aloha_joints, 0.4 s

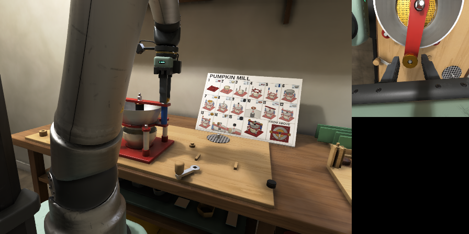R joints -65 -21 -51 116 -17 78 -84, 361 -4 1011, 0 0 -100, 97 24 0, 42. Torso joints 358. Base. Camera -199 -274 1117, 89 37 -26, 39 -92 5
[-1.141, -0.369, -0.888, 2.022, -0.289, 1.366, -1.463, 0.38, 0.358, 0.000, 0.000, 0.000]

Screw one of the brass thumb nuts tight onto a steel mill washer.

[-1.326, -0.474, -0.966, 2.024, -0.394, 1.409, -1.976, 0.38, 0.358, 0.000, 0.000, 0.000]
